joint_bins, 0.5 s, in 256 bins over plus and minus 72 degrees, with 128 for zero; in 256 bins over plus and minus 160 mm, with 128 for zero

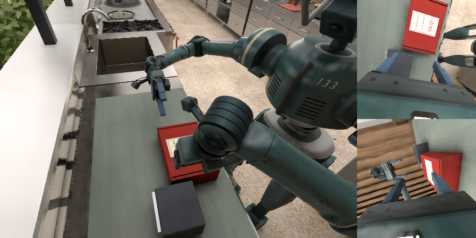R joints 36 71 -38 100 -31 56 11, 463 -230 159, 23 95 -21, -6 -21 -98, 76. L joints 92 21 -69 77 -77 99 -44, 499 39 206, -11 -33 -94, -97 24 3, 90. Torso joints 343. Base. Camera 677 236 588, -37 -62 -69, -87 48 4

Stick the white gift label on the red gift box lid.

129 129 128 128 128 129 129 176 128 129 128 128 128 128 128 209 128 128 128 128
